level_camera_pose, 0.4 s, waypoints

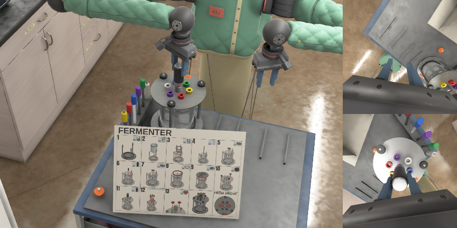R 53 1015 1325, 0 100 0, -69 0 73, 37. L 357 1015 1260, 0 100 0, -98 0 -22, 40. Base. Camera 1304, 2 68 73, 100 -2 0
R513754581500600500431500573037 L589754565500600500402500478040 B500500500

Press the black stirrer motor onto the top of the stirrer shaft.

R513754581500600500431500573000
